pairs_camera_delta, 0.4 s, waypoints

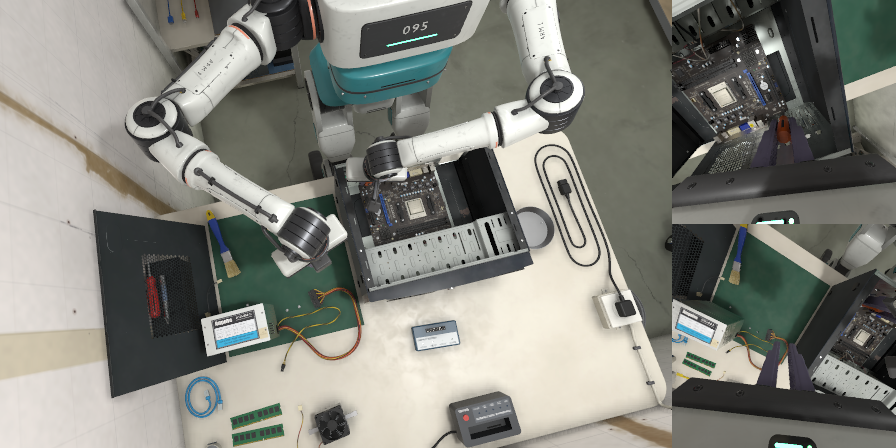R -43 71 825, 1 22 97, 83 -55 12, 16. L 82 -113 1003, -4 4 100, -100 0 -4, 20. Base. Camera 1802, -1 -22 -97

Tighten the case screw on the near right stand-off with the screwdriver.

R: position x=+0 y=+0 z=+0 | L: position x=-2 y=+0 z=+1 grip=-20 | base forward=+0 left=+0 turn_left=+0.0
